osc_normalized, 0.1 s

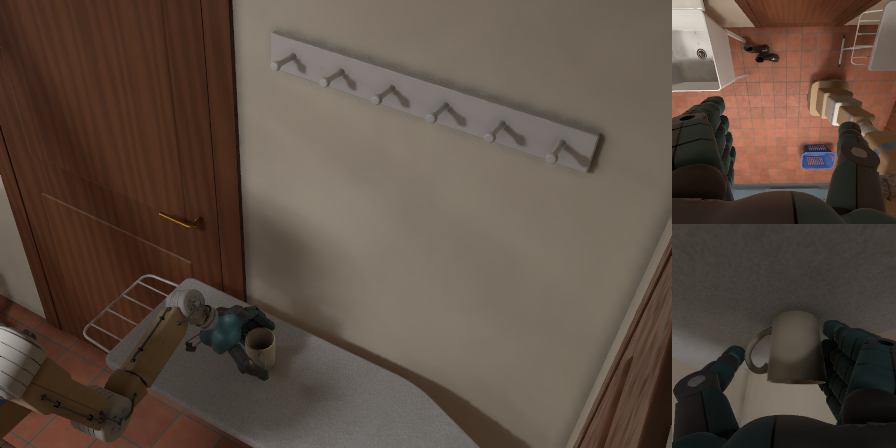R 614 -353 946, 40 -51 -76, 77 63 -1, 110, tips 0 -71 180, 43 65 183, 14 65 183, -14 65 183, -43 65 183. L 377 615 1575, 0 0 -100, 0 -100 0, 156, tips 0 97 180, 43 -93 183, 14 -93 183, -14 -93 183, -43 -93 183. Camera -400 -1083 2481, 67 35 -66, 49 -87 5

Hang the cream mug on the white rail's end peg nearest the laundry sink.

[0.002, -0.001, 0.002, 0.000, 0.000, 0.000, -0.18, 0.000, 0.049, 0.000, 0.000, -0.020, 0.000, 0.000, -0.020, 0.000, 0.000, -0.020, 0.000, 0.000, -0.020, 0.000, 0.000, 0.000, 0.000, 0.000, 0.000, 0.000, -1.00, 0.000, 0.000, 0.000, 0.000, 0.000, 0.000, 0.000, 0.000, 0.000, 0.000, 0.000, 0.000, 0.000, 0.000, 0.000]
